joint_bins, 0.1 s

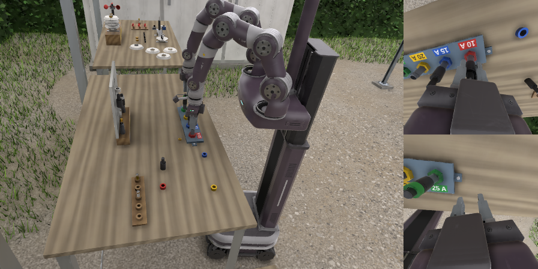R joints 18 27 40 93 1 20 -46, 398 -297 83, 0 1 -100, 47 -89 -1, 34. L joints -26 24 43 97 1 16 -167, 359 39 81, 0 0 -100, 22 97 0, 23. Torso joints 816. Base. Camera 387 1118 815, -5 -81 -59, -100 1 8

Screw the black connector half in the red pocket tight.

128 128 128 128 128 128 128 91 128 128 128 128 128 128 128 0 128 128 128 128
